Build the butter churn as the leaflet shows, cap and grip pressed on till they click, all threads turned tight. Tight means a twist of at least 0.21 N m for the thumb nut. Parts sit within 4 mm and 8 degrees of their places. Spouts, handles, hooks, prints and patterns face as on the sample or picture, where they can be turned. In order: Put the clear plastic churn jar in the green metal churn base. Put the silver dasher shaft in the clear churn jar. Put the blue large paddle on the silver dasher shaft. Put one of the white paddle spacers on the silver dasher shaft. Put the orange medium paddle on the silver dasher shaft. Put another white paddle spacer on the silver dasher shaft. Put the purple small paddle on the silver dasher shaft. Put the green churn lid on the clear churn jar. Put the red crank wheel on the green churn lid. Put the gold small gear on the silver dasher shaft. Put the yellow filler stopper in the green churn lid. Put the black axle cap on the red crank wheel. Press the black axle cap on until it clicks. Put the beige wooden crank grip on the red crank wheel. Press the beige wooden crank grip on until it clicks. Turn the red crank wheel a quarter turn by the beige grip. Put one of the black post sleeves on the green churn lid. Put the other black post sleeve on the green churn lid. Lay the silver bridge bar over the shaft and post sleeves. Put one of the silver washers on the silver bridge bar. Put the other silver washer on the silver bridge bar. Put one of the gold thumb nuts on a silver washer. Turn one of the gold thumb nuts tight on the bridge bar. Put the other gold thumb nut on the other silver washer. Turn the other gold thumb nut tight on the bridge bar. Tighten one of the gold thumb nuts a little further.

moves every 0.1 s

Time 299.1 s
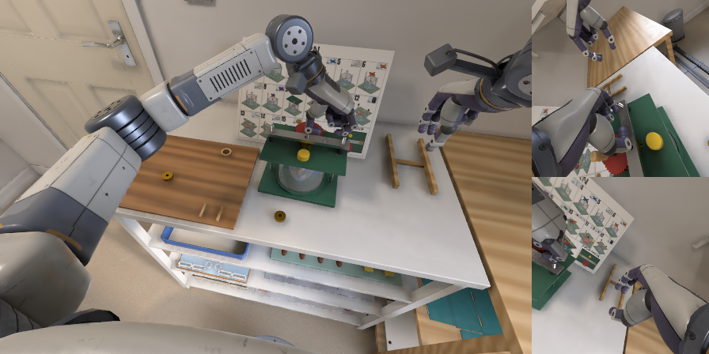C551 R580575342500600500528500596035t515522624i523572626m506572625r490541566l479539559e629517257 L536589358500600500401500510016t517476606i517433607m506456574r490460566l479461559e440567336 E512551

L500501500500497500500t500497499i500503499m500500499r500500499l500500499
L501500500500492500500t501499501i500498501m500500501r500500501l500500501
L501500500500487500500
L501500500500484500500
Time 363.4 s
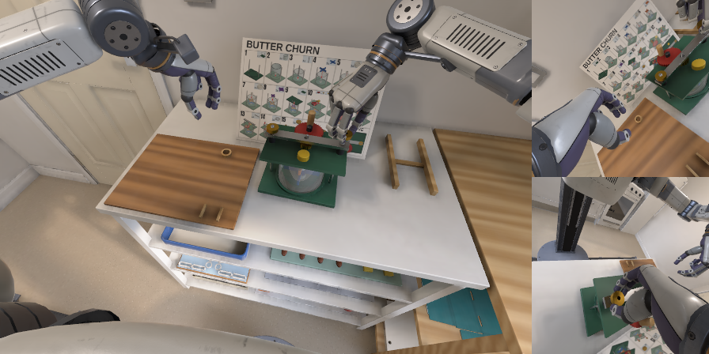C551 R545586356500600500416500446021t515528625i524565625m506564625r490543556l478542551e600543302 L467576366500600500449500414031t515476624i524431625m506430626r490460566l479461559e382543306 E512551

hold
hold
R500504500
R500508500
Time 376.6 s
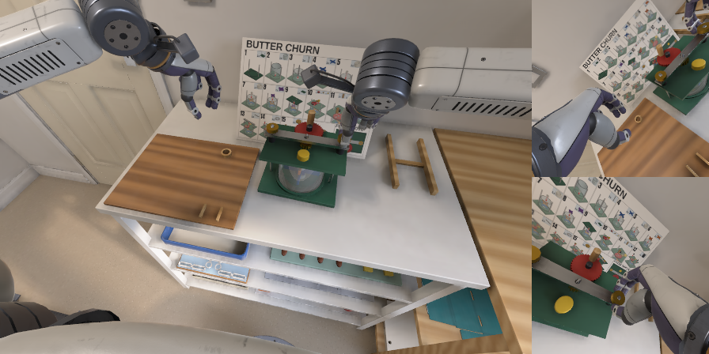C551 R545589356499600499544501590021t514529624i525566625m506565625r490543556l478542551e607528293 L467576366500600500449500414031t515476624i524431625m506430626r490460566l479461559e382543306 E512551

R498499501500562499500
R498500500500562499500t505516496e444485525
R499499500500556499500t503511497i498494498m500496498e448480517
R499498501500534498500t501502500i500499500m500499500
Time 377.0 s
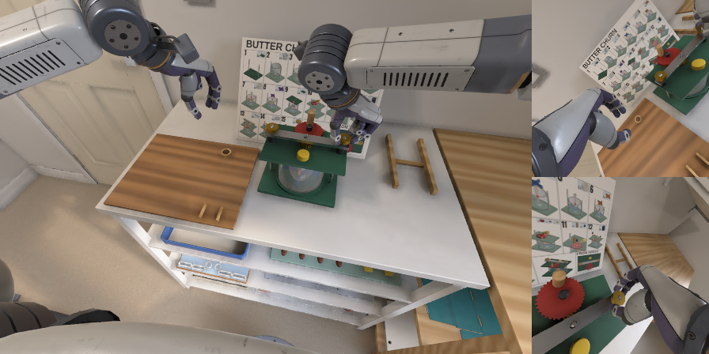C551 R545589356499600500595501530021t514529624i524565625m506565625r490543556l478542551e588523302 L467576366500600500449500414031t515476624i524431625m506430626r490460566l479461559e382543306 E512551

R499499501t500498500i500501500m500502500
Rt500496500i500503500m500503500
hold
Rm500501500
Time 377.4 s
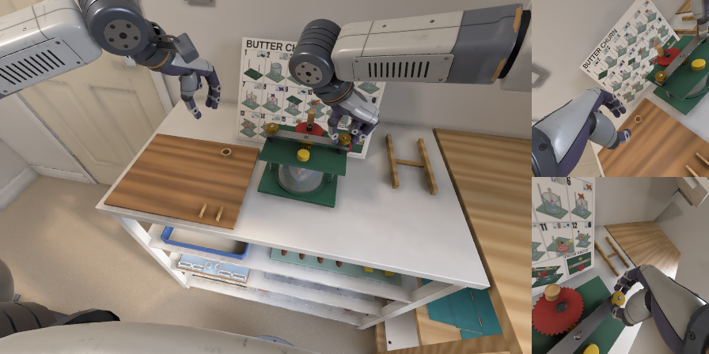C551 R545589356500600500598500518028t514525624i524568625m506568625r490543556l478542551e584522304 L467576366500600500449500414031t515476624i524431625m506430626r490460566l479461559e382543306 E512551

R499500500500493500500m500501500r500498502l500499502
R500500500500473500500t501499500r500499504l500499503e518493490
R501500499500453501500m500501500
R502499499500441500500r500500504l500500502e545493474
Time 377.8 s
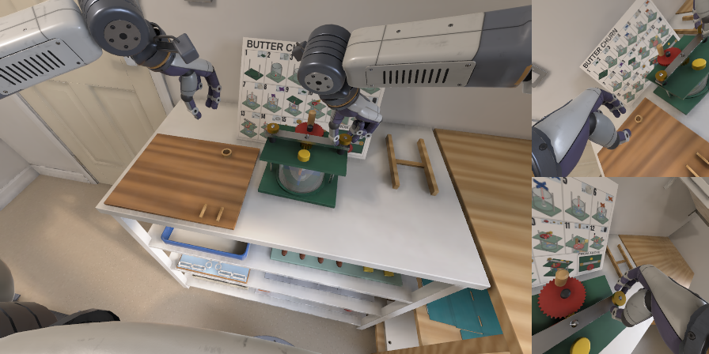C551 R545589356500600500587500548030t514524624i524569625m506569625r490542559l478541553e591520300 L467576366500600500449500414031t515476624i524431625m506430626r490460566l479461559e382543306 E512551

R501500498500438500500r500499504
R500500499500438500500i500501500r500499505l500500502
R500500500500440501500t500500501r500499503l501498503e547514469
R501500500500444501500r500500502l501498503
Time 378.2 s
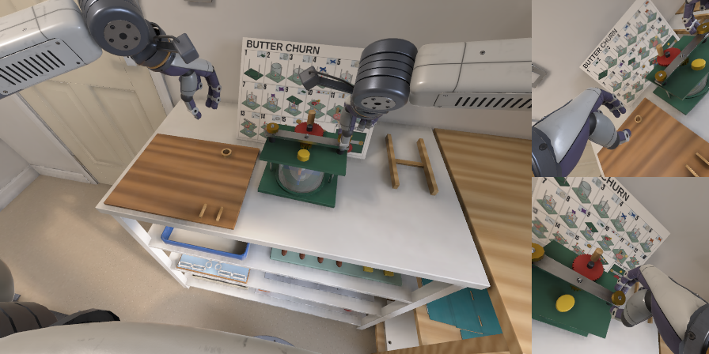C551 R545589356500600499522501597030t515524624i524570625m506570625r490540564l478540556e609523289 L467576366500600500449500414031t515476624i524431625m506430626r490460566l479461559e382543306 E512551

R502500500500448501500r500500502l501499503e530510475
R501500500500451501500
R501500501501455501500l500500502
R500500501501457501500
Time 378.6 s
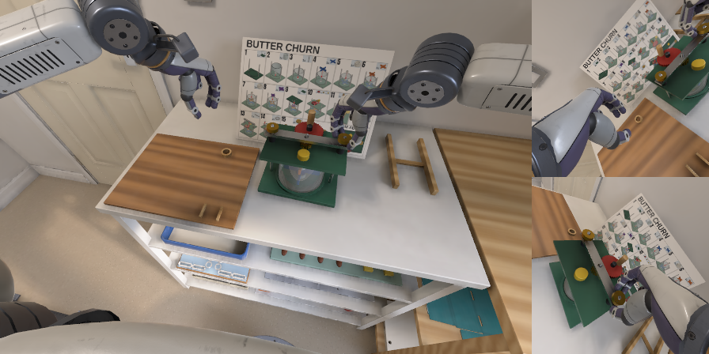C551 R545589355500600499457501590031t515524625i524570625m506570625r490540566l479539559e619528282 L467576366500600500449500414031t515476624i524431625m506430626r490460566l479461559e382543307 E512551

R501500502500457500500e509532502
R500500502500457500500e504544509
R501501501500455500500e496553517
R501501500500450500500
